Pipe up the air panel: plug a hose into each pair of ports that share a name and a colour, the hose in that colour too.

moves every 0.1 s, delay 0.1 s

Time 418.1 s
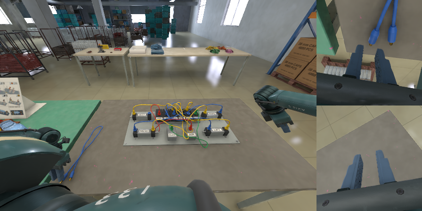C539 R644597328567571478470500405024e610534268 L387637292495592460599500487022e369535264 E519539

L500500500
L500500500499500500500
L501500502496500500500
L501500504492501501500
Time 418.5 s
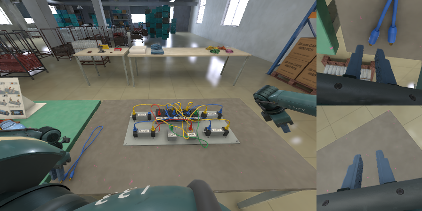C539 R644597328567571478470500405024e610534268 L387637292495590458599500487022e370536265 E519539

L501501507489501502500
L501502507487502502500
L501502506486502502500
L501502505486502502500
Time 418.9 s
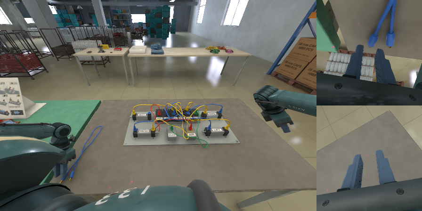C539 R644597328567571478470500405024e610534268 L387638295491581442599500484022e372541277 E519539

L501503504487501502500
L501505502490501502500
L500508501494501501500
L500510501
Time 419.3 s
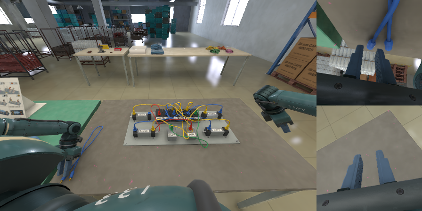C539 R644597328567571478470500405024e610534268 L388640296488571430599500483022e376546287 E519539

L500509499
L500506497
L500503498
L500501499
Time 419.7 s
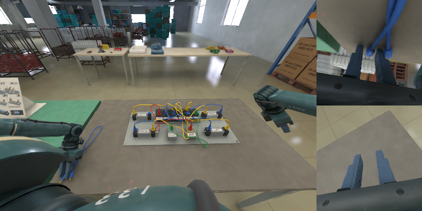C539 R644597328567571478470500405024e610534268 L388643295488571430599500483022e377547288 E519539

L500501500500500500478
hold
hold
hold
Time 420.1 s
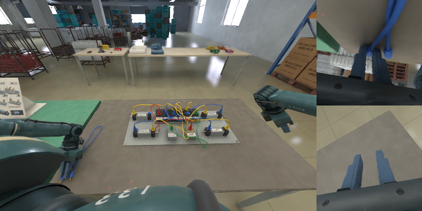C539 R644597328567571478470500405024e610534268 L388643295488570430599500483011e377547288 E519539

hold
hold
L500488500
L501473501
L505461504
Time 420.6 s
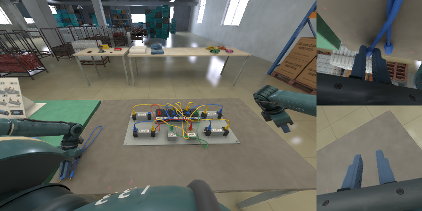C539 R644597328567571478470500405024e610534268 L388638295488571430598500483011e376545285 E519539

L509455508501500500500
L514453513505500499500
L519456516509500498500
L524460521513500498500
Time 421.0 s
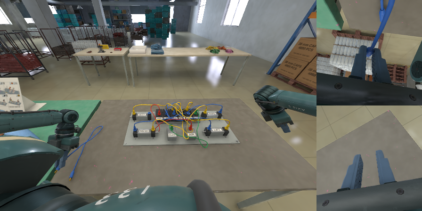C539 R644597328567571478470500405024e610534268 L394618300489576436598500482011e372540276 E519539

L529465526515500498500
L534472529515499497500
L537477532515499497500
L539483534515500497500
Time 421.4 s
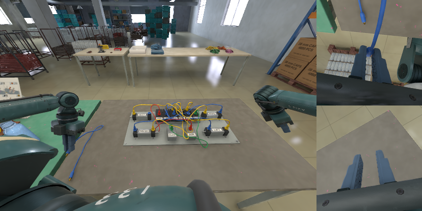C539 R644597328567571478470500405024e610534268 L408605313492589456599500483011e372539276 E519539

L540488535514500497500
L542493537514500497500
L542497537514500498500
Re499500500 L542499537514500498500e515501530
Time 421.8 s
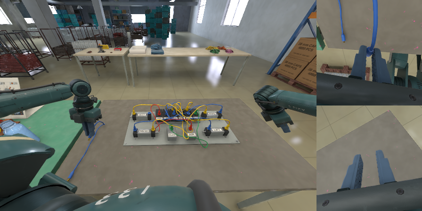C539 R644597328567571478470500405024e610534268 L426601328495597475599500483011e377541288 E519539

L541500536514500497500
L540500536514500497500
L540501536513500498500
L541501536513500498500
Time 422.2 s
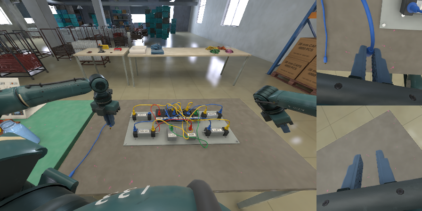C539 R644597328567571478470500405024e610534268 L444601344499600495599500483011e385542301 E519539

L542500536514500497500
L541500536514500497500e525499526
L541502537514500498500
L542503537515500498500
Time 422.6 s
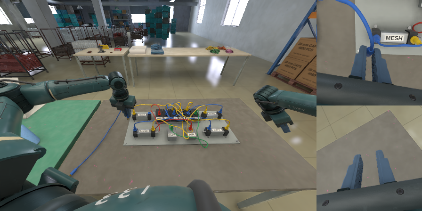C539 R644596328567571478470500405024e610534268 L462601360502599515599500483011e397542313 E519539

L542505536516501497500
L540507535517501497500
L539509535518500497500
L535513532518500497500
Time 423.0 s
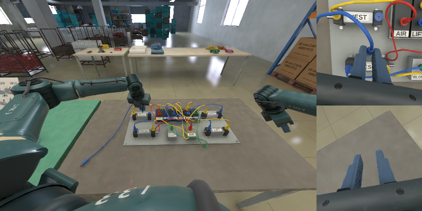C539 R644596328567571478470500405024e610534268 L480604375507592539599500483011e410546321 E519539

L531516528519500497500
L524518521518500497500
L517518515516500497500
L510517509514500497500
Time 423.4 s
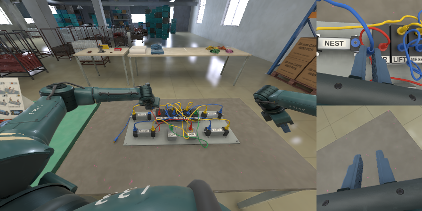C539 R644596328567571478470500405024e610534268 L491611385510579561599500483011e418552324 E519539

L505514505511500498500
L501508502506501499500
hold
L499500499500500500500
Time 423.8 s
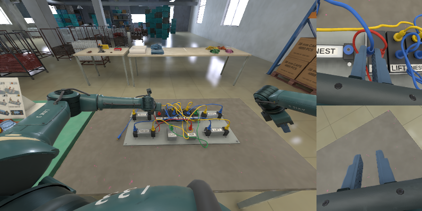C539 R644596328567571478470500405024e610534268 L493615386512572568598500482011e418556324 E519539

L500500499
hold
L499499501
L497492502
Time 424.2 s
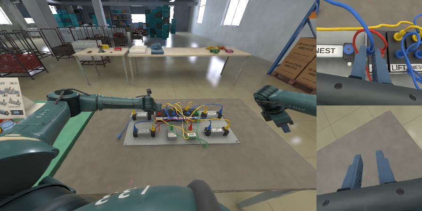C539 R644596328567571478470500405024e610534268 L493615386512572568598500482011e418556324 E519539

L493485503499500500500
L486485507
L479491511498500501500
L480506510e492496497
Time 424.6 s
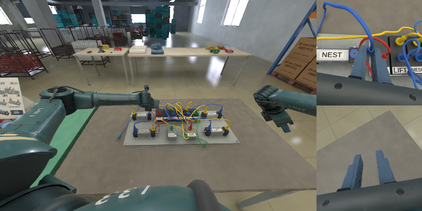C539 R644596328567571478470500405024e610534268 L487610389512573567598500482011e414553323 E519539

L487519506498500500500
L493524503
L497523501
L500518500
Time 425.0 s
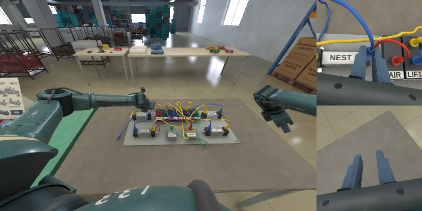C539 R644597328567571478470500405024e610534268 L483619391512575565598500483011e413555322 E519539

L501513499
L500509499
L500506500
L500504500
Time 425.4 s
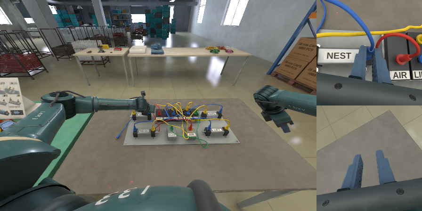C539 R644597328567571478470500405024e610534268 L483623391512575566598500483011e414557322 E519539

L500506500
L500509500
L500514499
hold
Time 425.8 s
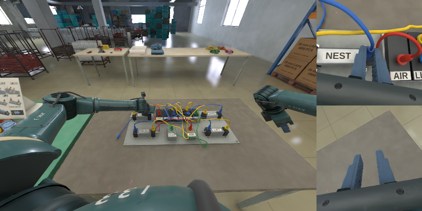C539 R644596328567571479470500405024e610534269 L483625392512574567598500483011e415558322 E519539

L500511500
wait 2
L500515500
L500519500
L500523500498500500500
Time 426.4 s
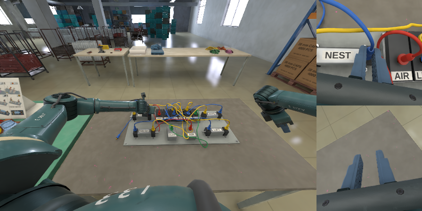C539 R644596328567571479470500405024e610534269 L483625392512573567599500483011e415559323 E519539

L500526500
L500526500495500501500
L500522501493500501500
L500521501490501502500
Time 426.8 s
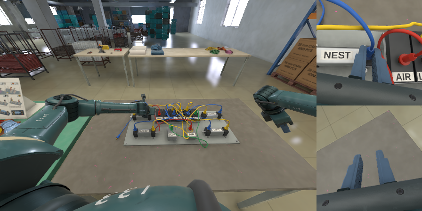C539 R644596328567571479470500405024e610534269 L484626392512572568599500483011e416560323 E519539

L500520501490501502500
L500513500495500501500
L500506499501500500500
L500501499502500500500
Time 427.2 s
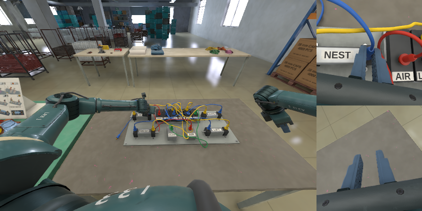C539 R644596328567571479470500405024e610534269 L483626392511575565599500483011e416559322 E519539

L500498499501500500500
hold
L500497500
hold
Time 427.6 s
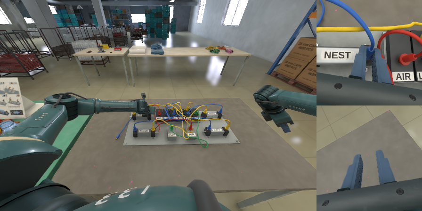C539 R644596328567571478470500405024e610533268 L483626391511574566599500483011e415559322 E519539

hold
L500499500
L500501500500500500513
hold
L500502499
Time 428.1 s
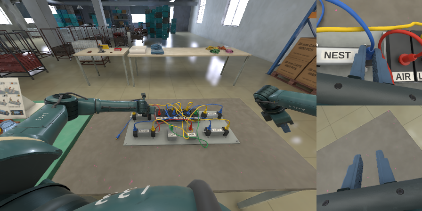C539 R644596328567571478470500405024e610534268 L483626391511574566599500483022e415559322 E519539

hold
hold
L499496498
L499490495
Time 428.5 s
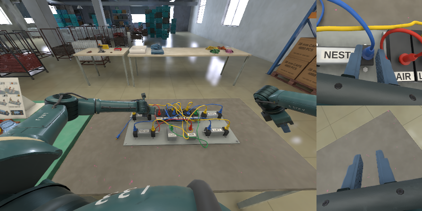C539 R644596328567571478470500405024e610534268 L483626391511574566599500483024e415559322 E519539

L498483492
L498477491499500500497
L496470492494499501500
L493466494488497502500e495475502
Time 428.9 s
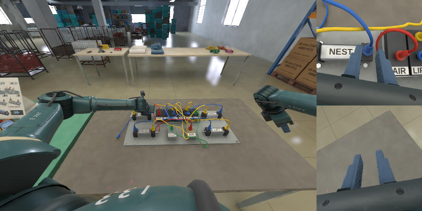C539 R644596328567571478470500405024e610534268 L482618388511575565599500483021e411554321 E519539

L486468490485496502500
L479472485483496502500
L473480479482497502500
L468486476483497502500
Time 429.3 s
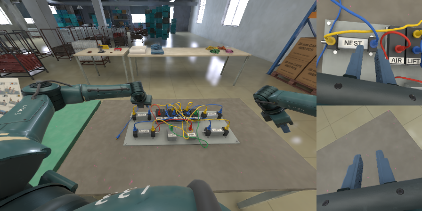C539 R644597328567571478470500405024e610534268 L475605382506588547599500488021e407545320 E519539

L462493473483496502500
L460497472482496502500
L460500471482496501500
L460502471483496501500
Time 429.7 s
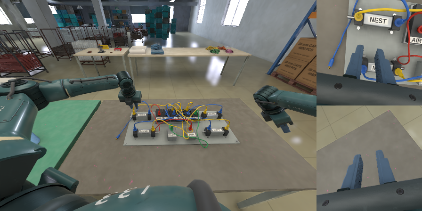C539 R644597328567571478470500405024e610534268 L459602370502597522600500493021e397543313 E519539

L461508472483496501500
L463515473483496501500
L468525477483496500500
L475534481483496500500
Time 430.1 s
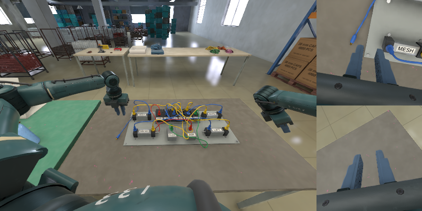C539 R644597328567571478470500405024e610534268 L443606358500600497600500499021e390544307 E519539

L482539486485497500500e505507505
L489539492488498500500
L495533497492498500500
L497527498494498500500
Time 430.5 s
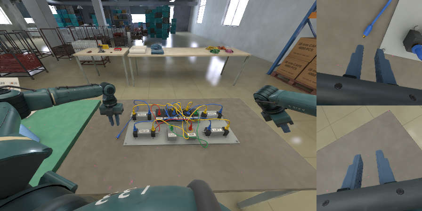C539 R644596328567571478470500405024e610533268 L436622353501597477600500504021e393548309 E519539

L499515499497499500500
L500505500499500500500
R500500500
hold
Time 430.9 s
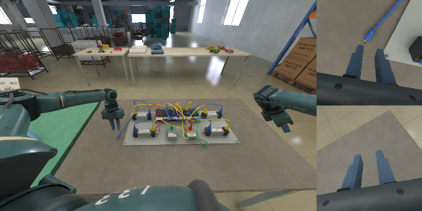C539 R644596328567571478470500405024e610534268 L436628353502596472600500505021e395549310 E519539

L500500500499500500508
L500504499495500500500
L500509499491500500500
L500513498487500500500
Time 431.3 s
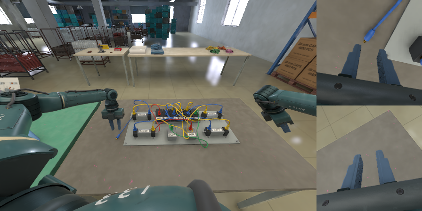C539 R644596328567571478470500405024e610534268 L436629353502595468600500505029e398551313 E519539

L501514498484500499500
L501514498483500499500
L501513498484500499500
L501512498486500500500
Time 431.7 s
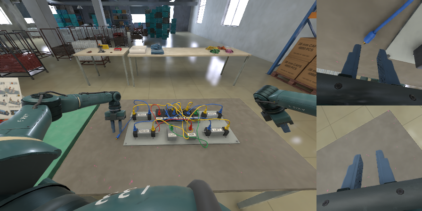C539 R644596328567571478470500405024e610534268 L436635352503584446600500505029e410558319 E519539

L500511498488500500500
L500513499493500500500
L500514499
L500511499
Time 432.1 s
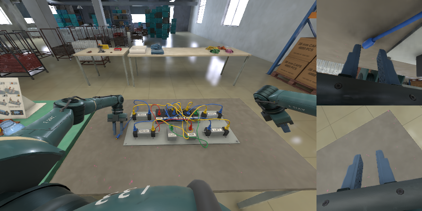C539 R644596328567571478470500405024e610534268 L436641351503575434600500505029e421565322 E519539

L500507498
hold
hold
hold
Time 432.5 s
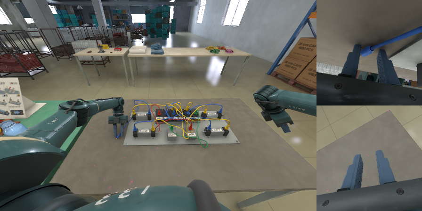C539 R644596328567571478470500405024e610534268 L436643351503576435600500505029e421566322 E519539

L500501499500500500471
hold
hold
L498501500
hold
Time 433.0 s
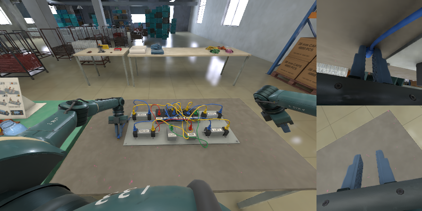C539 R644596328567571478470500405024e610534268 L436643351503576435600500505012e421566322 E519539

hold
hold
hold
L494498503504499500500
L489493507509497501500
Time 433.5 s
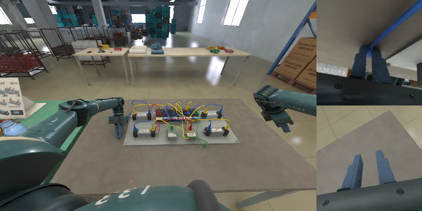C539 R644596328567571478470500405024e610534268 L436643351503576435600500505011e419565321 E519539

L484488512513495501500
L481486515516494501500e465476489
L479486517517495502500
L477487519517495502500
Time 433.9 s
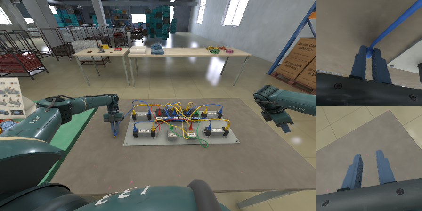C539 R644596328567571478470500405024e610534268 L429638356506588452599500512011e405556317 E519539

L474489522517495502500
L472491525517496503500
L473493528517496504500
L474494531518496504500
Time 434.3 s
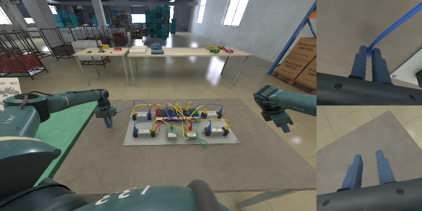C539 R644597328567571478470500405024e610534268 L417634366504597476598500519011e397552312 E519539

L478492533518498503500
L483490533518499504500
L490486534518499504500
L497482534518501504500
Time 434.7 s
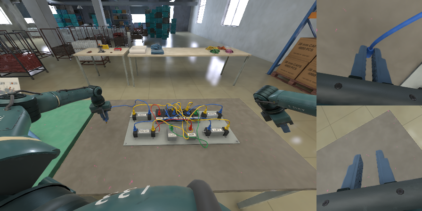C539 R644597328567571478470500405024e610534268 L409630380499600503597500522011e394550309 E519539

L502480532517502504500e499490501
L505479530515502503500e501491503
L506482525512501503500
L506486519510501502500
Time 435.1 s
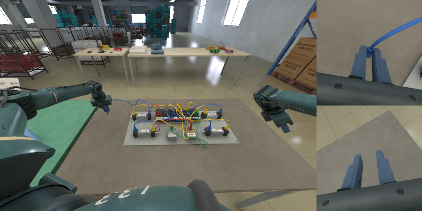C539 R644597328567571478470500405024e610534268 L410621394495596527598500520011e394547310 E519539

L504492510506501501500
L501497503
hold
hold
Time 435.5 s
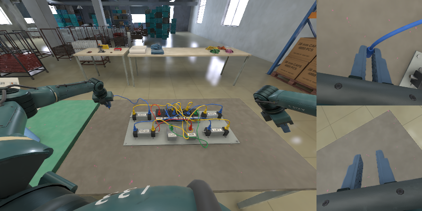C539 R644596328567571478470500405024e610534268 L411618398493594534598500519011e394546310 E519539

L513489501504502501500
L527478502508504501500
L536471502511505502500
L540470503511506502500
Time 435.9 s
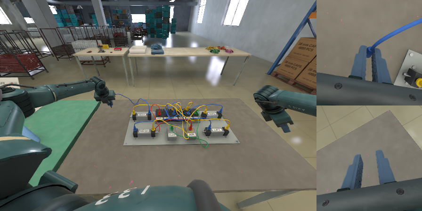C539 R644596328567571478470500405024e610534268 L418612398494591541599500515011e392544309 E519539

L544470503511507501500
L545471503511506500500
L545474503510506500500
L547477503509506501500
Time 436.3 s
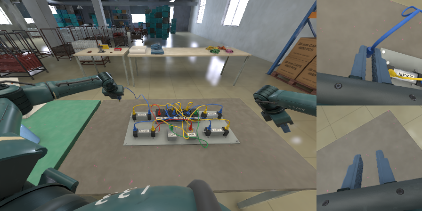C539 R644596328567571478470500405024e610534268 L438599399497582557600500506011e394543311 E519539

L549481502508507500500e516496514
L551485502507507500500e517496514
L552489501507507500500e520498515
L552492500507507500500
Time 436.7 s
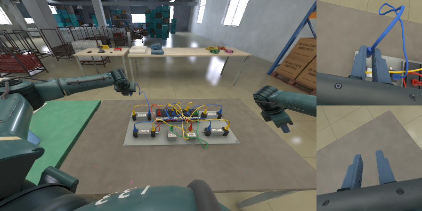C539 R644597328567571478470500405024e610534268 L459591400502575566600500496011e402541317 E519539

L553494499506507499500
L553497498506507499500
L552498497505507499500
L552500495504506499500
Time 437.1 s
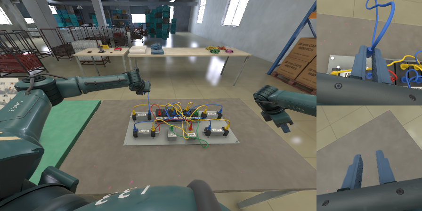C539 R644597328567571478470500405024e610534268 L482589399510569572599500486011e414543324 E519539

L552501493503505499500
L552501491502505500500e535500512
L550500489501505500500
L550499487501504500500
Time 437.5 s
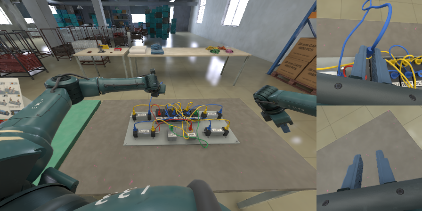C539 R644597328567571478470500405024e610534268 L505589396516566573598500478011e429544329 E519539

L550501486500504500500
L550502485500504500500
L549503484500504499500
L549506483500504499500
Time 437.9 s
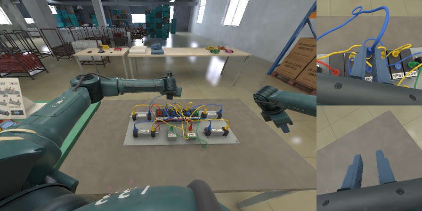C539 R644597328567571478470500405024e610534268 L527590390521566572596500472011e446546330 E519539

L547512485500504500500
L546517486501503500500
L543525489501502500500
L537532493
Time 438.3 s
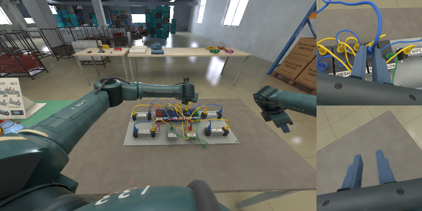C539 R644597328567571478470500405024e610534268 L547596383524566571595500468011e464551328 E519539

L529534497
L522532499
L516528501
L511522501
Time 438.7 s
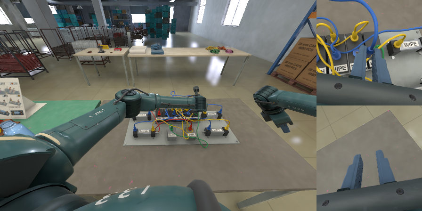C539 R644597328567571478470500405024e610534268 L559610382524566571595500467011e476559322 E519539

L505512501
hold
hold
hold
